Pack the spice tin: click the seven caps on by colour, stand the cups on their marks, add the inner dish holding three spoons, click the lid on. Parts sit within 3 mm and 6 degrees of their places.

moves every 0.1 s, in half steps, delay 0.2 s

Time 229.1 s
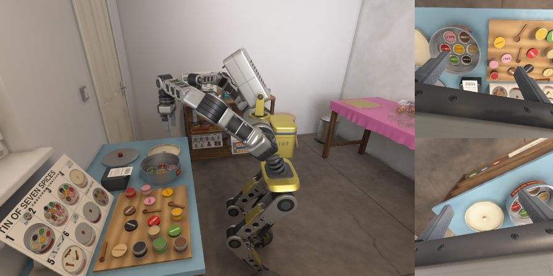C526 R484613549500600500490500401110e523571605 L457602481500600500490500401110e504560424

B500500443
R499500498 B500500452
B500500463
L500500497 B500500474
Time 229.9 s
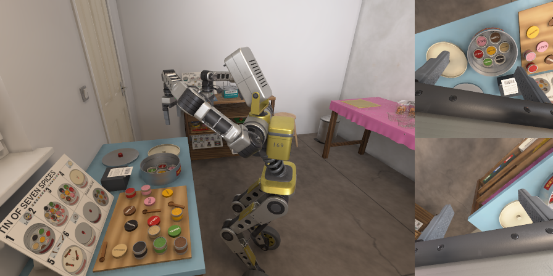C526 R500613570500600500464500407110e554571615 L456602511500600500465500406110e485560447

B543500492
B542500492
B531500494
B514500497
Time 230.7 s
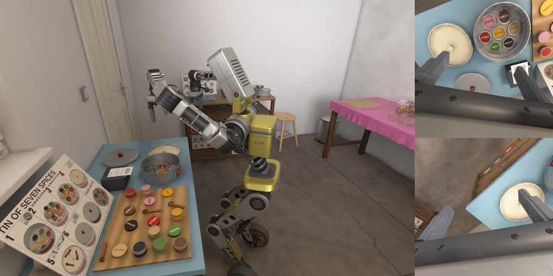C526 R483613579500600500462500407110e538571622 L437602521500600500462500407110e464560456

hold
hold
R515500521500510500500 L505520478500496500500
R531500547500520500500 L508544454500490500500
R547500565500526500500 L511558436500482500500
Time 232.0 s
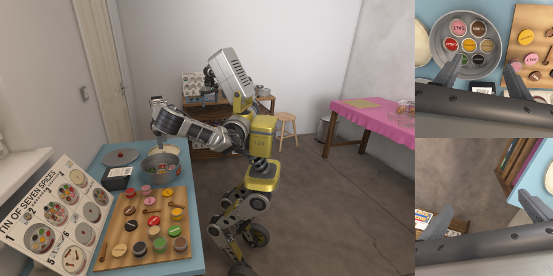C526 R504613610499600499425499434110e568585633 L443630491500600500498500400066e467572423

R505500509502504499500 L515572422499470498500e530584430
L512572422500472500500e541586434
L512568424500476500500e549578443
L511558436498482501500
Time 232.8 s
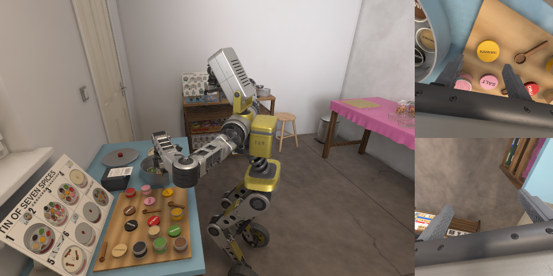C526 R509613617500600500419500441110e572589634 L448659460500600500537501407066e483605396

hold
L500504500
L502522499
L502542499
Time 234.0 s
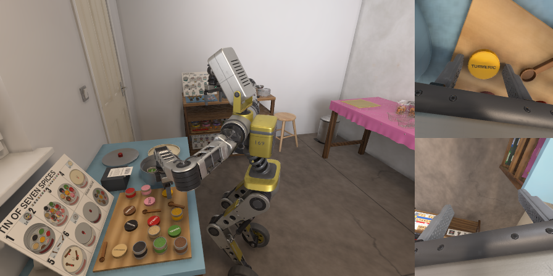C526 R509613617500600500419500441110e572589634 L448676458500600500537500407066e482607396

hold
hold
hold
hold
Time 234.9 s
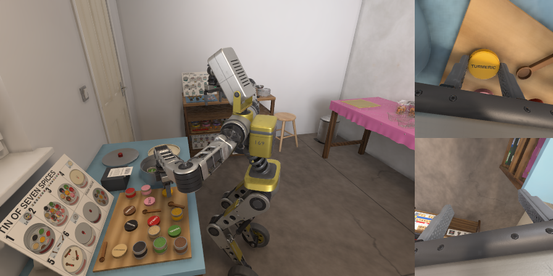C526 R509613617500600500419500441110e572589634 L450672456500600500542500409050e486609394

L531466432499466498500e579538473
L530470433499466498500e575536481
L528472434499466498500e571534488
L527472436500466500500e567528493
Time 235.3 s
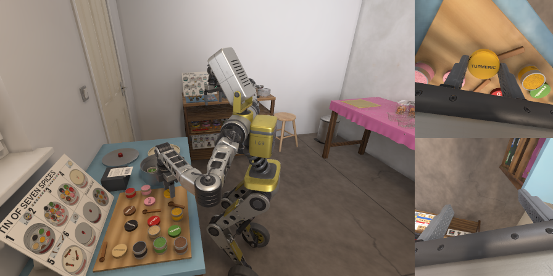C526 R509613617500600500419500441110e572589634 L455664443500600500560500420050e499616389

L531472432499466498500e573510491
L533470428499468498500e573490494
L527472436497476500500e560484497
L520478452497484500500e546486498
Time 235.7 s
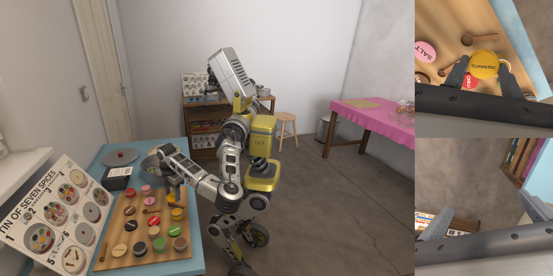C526 R509613617500600500419500441110e572589634 L463657426501600501580500441050e520621386

L512488474e526490499
L504498492500498500500
hold
hold
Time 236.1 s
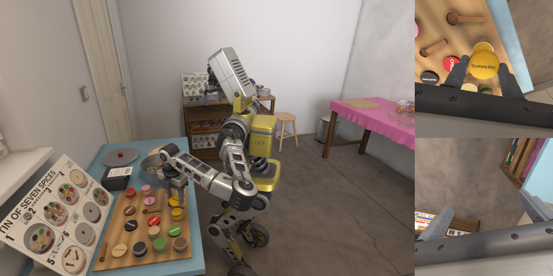C526 R509613617500600500419500441110e572589634 L466654420500600500585500447050e526619386

L497526500e507486499
L497550500e514478498
L500554500e517488499
L502546499e511496501
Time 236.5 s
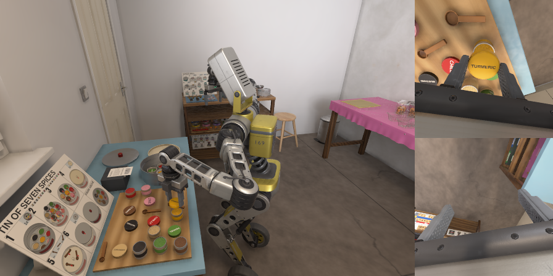C526 R509613617500600500419500441110e572589634 L465658420501600500585499447050e527618386

L500534500e506498500
L500524500e503502500
L500520500
L500520500
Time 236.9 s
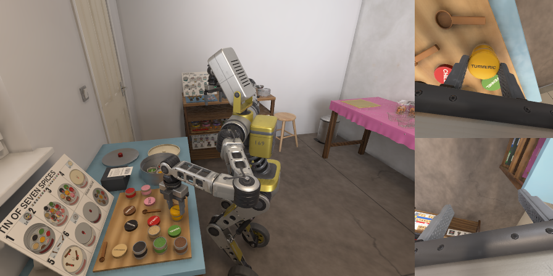C526 R509613617500600500419500441110e572589634 L465668419500600500585499447050e529616386

L500524500
L500530500
L500530500
hold
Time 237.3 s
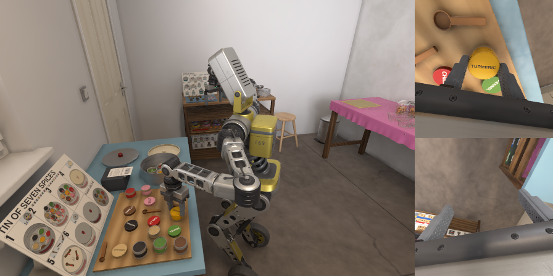C526 R509613617500600500419500441110e572589634 L465669420500600499584500446051e529616386

hold
L500500500
L500480500
L500478500
hold
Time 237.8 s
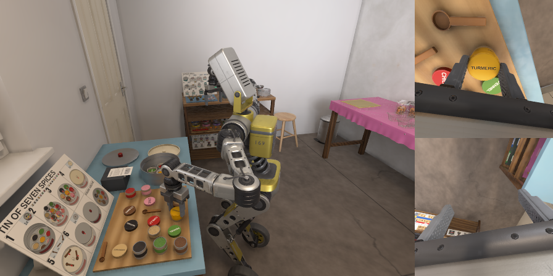C526 R509614617500600500419500441110e572589634 L465670420500600500584500447050e529615386

L500496500
hold
hold
hold
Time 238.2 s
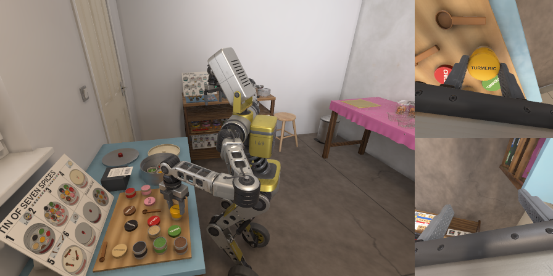C526 R509613617500600500419500441110e572589634 L465667420500600500585500447050e529615386

L500512500e503508500
L500522500
L500516500
hold
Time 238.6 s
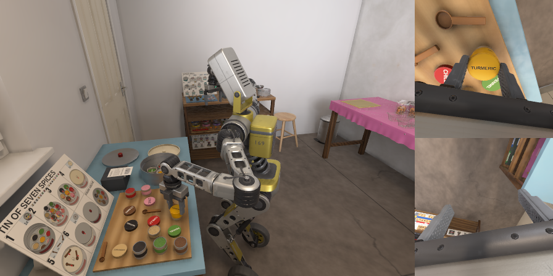C526 R509613617500600500419500441110e572589634 L465668420500600500585500447050e529616386

hold
L500500500500500500516
hold
hold
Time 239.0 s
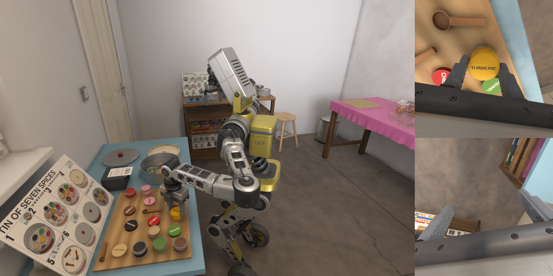C526 R509613617500600500419500441110e572589634 L465670420500600500585500447050e529616386

hold
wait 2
L500470494500496500500
L499444483500492500500
L498446454500486500500
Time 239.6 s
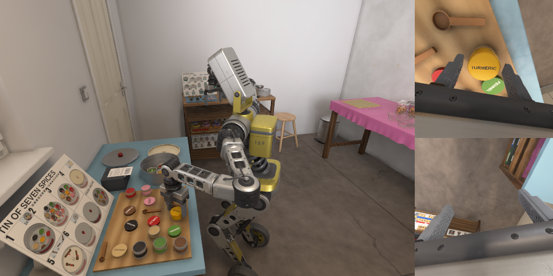C526 R509613617500600500419500441110e572589634 L465669419500600500585499447066e529616386

L498462429500482500500e521488503
L498488426500486500500e521484503
L498508439500492500500e518492503
L499510464500496500500
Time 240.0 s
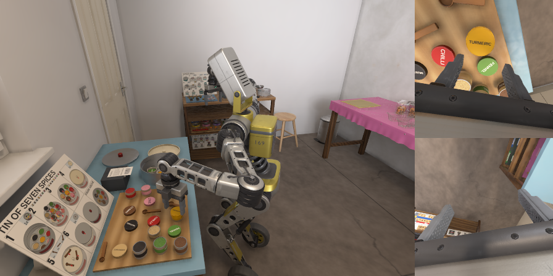C526 R509613617500600500419500441110e572589634 L465658408500600500590500456066e533614387

hold
hold
hold
L500522500
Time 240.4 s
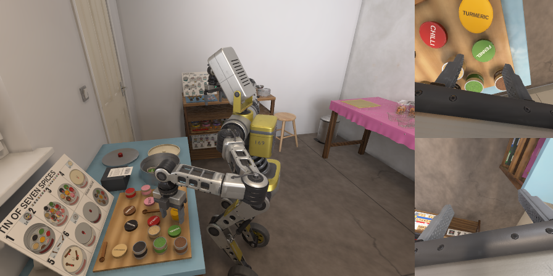C526 R509613617500600500419500441110e572589634 L465660402500600500591500459066e535614387

L499544498498500501500
L499562498
L500566500e503506500
L500550500e496510501
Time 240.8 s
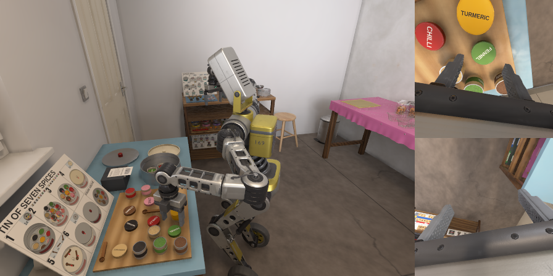C526 R509613617500600500419500441110e572589634 L464667402500600500591500459066e535613387

L500528500
L500512500
hold
hold
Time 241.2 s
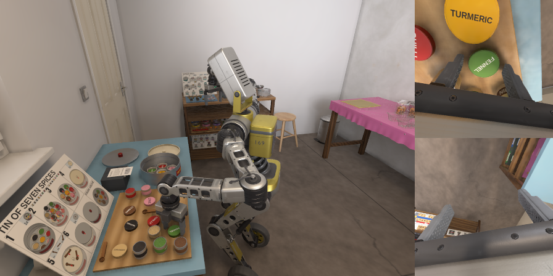C526 R509613617500600500419500441110e572589634 L464676402500600500591500459066e535615387

L500500500500500500468
hold
hold
hold
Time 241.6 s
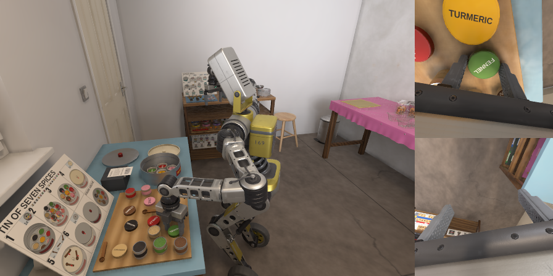C526 R509613617500600500419500441110e572589634 L465676402500600500591500459050e535614387

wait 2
L500472500
L499444496500498500500
L491426484499494498500e493500498
L483420467499488498500
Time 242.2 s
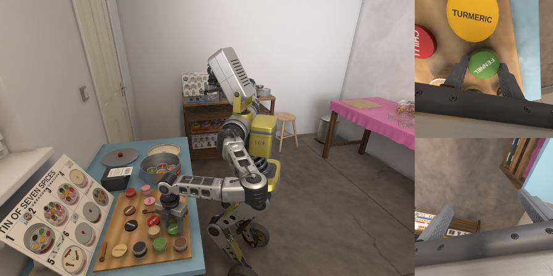C526 R509613617500600500419500441110e572589634 L464672401500600500591500459050e535614387

L469434445502486499500
L462456427500484500500
L466476432500488500500
L475486448500492500500e469500497
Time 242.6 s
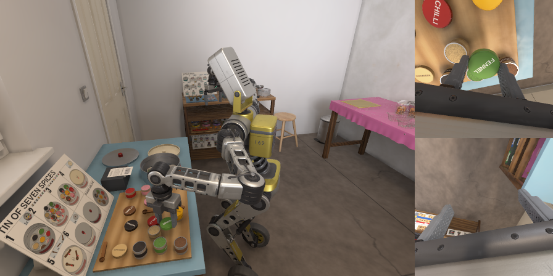C526 R509613617500600500419500441110e572589634 L460657392500600500594500467050e532613386

L484494472
hold
L502500499497500500500
hold
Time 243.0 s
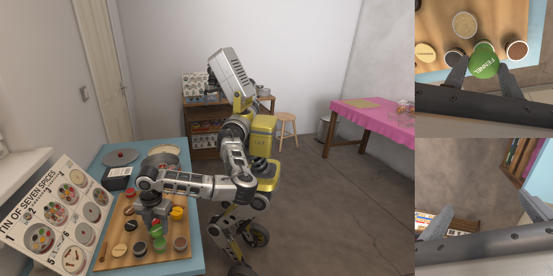C526 R509613617500600500419500441110e572589634 L455654383500600500596500472050e526612386

L500504500
L500526500
L500550497
L500554497
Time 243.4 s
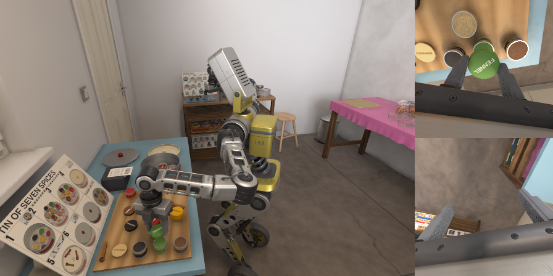C526 R509613617500600500419500441110e572589634 L455655383500600499596500472050e526612386

L500546500
L500534500
L500524500e503508500
L500520500e503508500
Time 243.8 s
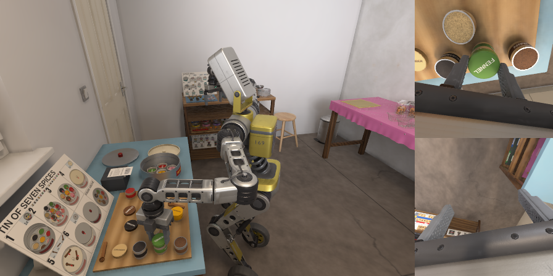C526 R509613617500600500419500441110e572589634 L455666383500600499596499472050e527612386

L500520500e500504500
L500524500e500500500
L500532500e500502500
Le500502500
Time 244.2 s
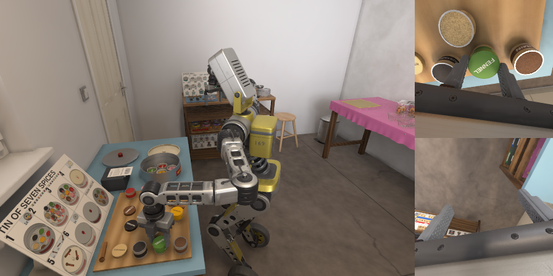C526 R509613617500600500419500441110e572589634 L455669383500600499596500472050e527613386

hold
L500526500
hold
L500522500
L500502500
L500482500
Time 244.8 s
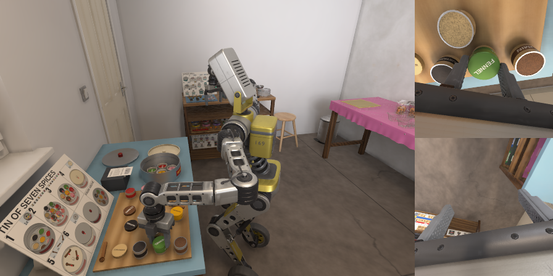C526 R510614617500600500419500441110e572590634 L455669383499600498596500472050e527613386

L500478500
L501486502
hold
hold
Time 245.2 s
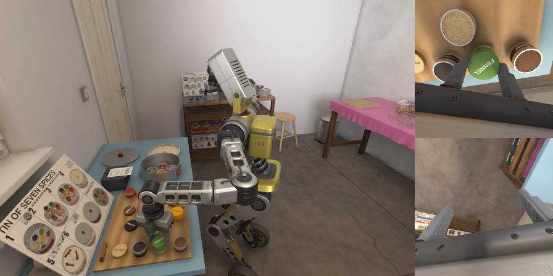C526 R509613617500600500419500441110e572590634 L455667383500600499596499472050e527612386

L500498500
L500502500
L500514500
L500520500e501510502
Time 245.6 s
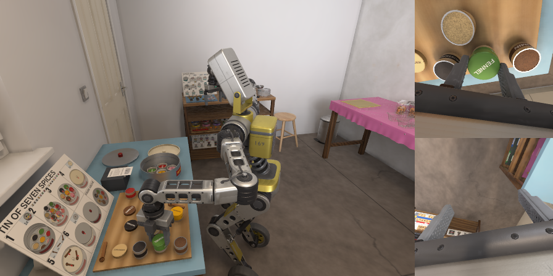C526 R509613617500600500419500441110e572589634 L455666383500600499596500472050e527612386

L500512500e503506500
hold
hold
hold
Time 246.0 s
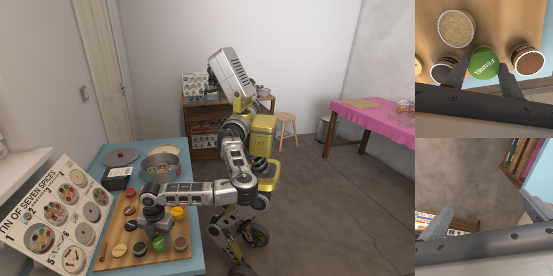C526 R509614617500600500419500441110e572589634 L455669383500600499596500472050e527613386

L500500500500500500516
L500500500
hold
hold
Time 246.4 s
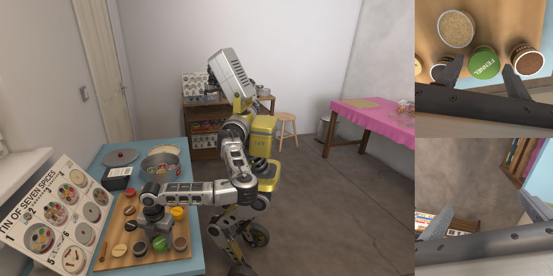C526 R509613617500600500419500441110e572589634 L455669383500600499596500472066e527613386

L498474501
L495448504
L479440518500494500500
L457444533500488500500e449498498
L439470546500480500500e435500500
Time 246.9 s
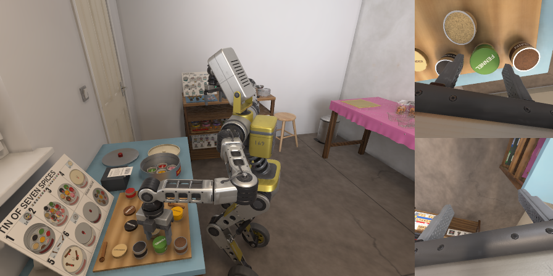C526 R509613617500600500419500441110e572589634 L454662383500600499596500473066e525612386

L427496553500474500500e424496503
L423510557500470500500
L424512559500470500500
L424514559500472500500
